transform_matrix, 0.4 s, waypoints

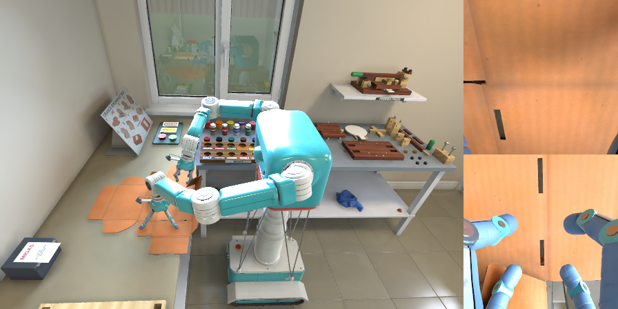R 494 -57 50, 22 -1 -98, -70 -70 -15, 55, tips 0 -34 123, 34 0 123, 0 34 123, -34 0 123. L 567 145 -12, -1 0 -100, 71 -71 0, 126, tips 0 105 99, 105 0 99, 0 -105 99, -105 0 99. Base. Camera 331 896 877, -7 -81 -58, -100 4 5
right matrix: 0.679 -0.700 0.218 0.494 -0.717 -0.697 -0.007 -0.057 0.157 -0.152 -0.976 0.050; gripper: 0.055; thumb: 0.000 -0.034 0.123; index: 0.034 0.000 0.123; middle: 0.000 0.034 0.123; ring: -0.034 0.000 0.123
left matrix: 0.706 0.709 -0.005 0.567 0.709 -0.706 0.000 0.145 -0.004 -0.004 -1.000 -0.012; gripper: 0.126; thumb: 0.000 0.105 0.099; index: 0.105 0.000 0.099; middle: 0.000 -0.105 0.099; ring: -0.105 0.000 0.099
base: 0.000 0.000 0.000

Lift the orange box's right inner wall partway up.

right matrix: 0.686 -0.669 0.287 0.511 -0.702 -0.712 0.018 -0.132 0.192 -0.214 -0.958 0.071
left matrix: 0.711 0.702 -0.039 0.563 0.703 -0.711 0.007 0.148 -0.023 -0.032 -0.999 -0.025; thumb: 0.000 0.104 0.099; index: 0.104 0.000 0.099; middle: 0.000 -0.108 0.094; ring: -0.106 0.000 0.098
